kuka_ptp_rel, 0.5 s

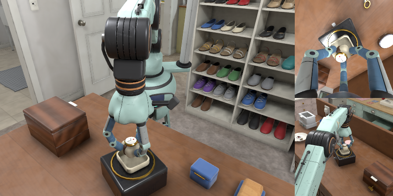R joints 11 48 38 1 85 23, 642 -124 1049, 1 -1 -100, 83 -55 1, 39, tips 0 -30 146, 21 12 145, -25 13 146. Torso joints 268. Camera 1023 -135 1401, -86 10 -51, 12 99 0

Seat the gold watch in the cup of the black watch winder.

PTP_REL {A1 -0.16, A2 0.51, A3 2.28, A4 0.50, A5 -2.71, A6 -0.46}
GRIP(23.9)
SET_thumb({thumb_x -1.0, thumb_y -0.3, thumb_z -0.2})
SET_index({index_x 1.2, index_y 0.7, index_z 1.0})
